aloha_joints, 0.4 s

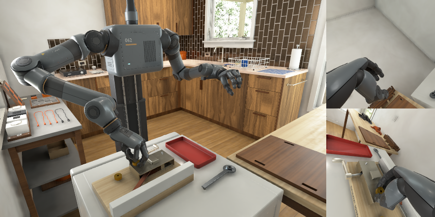R joints 11 75 -42 119 56 -34 8, 493 -258 79, 1 0 -100, 78 63 1, 16, tips 17 32 122, 25 64 123, 6 65 124, -13 41 58. L joints -25 34 1 136 50 -19 -16, 508 248 253, 70 -30 -65, -60 25 -76, 36, tips 17 -21 124, 26 -73 125, 6 -73 124, -13 -40 67. Torso joints 782. Camera 1047 -506 482, -78 53 -33, 57 82 -4
[-0.439, 0.597, 0.009, 2.382, 0.877, -0.334, -0.271, 0.37, 0.017, -0.021, 0.124, 0.026, -0.073, 0.125, 0.006, -0.073, 0.124, -0.013, -0.040, 0.067, 0.194, 1.306, -0.729, 2.071, 0.978, -0.602, 0.131, 0.17, 0.017, 0.032, 0.122, 0.025, 0.064, 0.123, 0.006, 0.065, 0.124, -0.013, 0.041, 0.058, 0.782]

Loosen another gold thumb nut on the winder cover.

[-0.436, 0.595, 0.008, 2.380, 0.875, -0.337, -0.271, 0.37, 0.017, -0.021, 0.124, 0.026, -0.073, 0.125, 0.006, -0.074, 0.124, -0.013, -0.040, 0.067, 0.442, 1.256, -0.762, 1.830, 1.775, -0.896, -1.004, 0.02, 0.020, 0.059, 0.111, 0.024, 0.051, 0.120, 0.006, 0.051, 0.118, -0.013, 0.042, 0.056, 0.782]
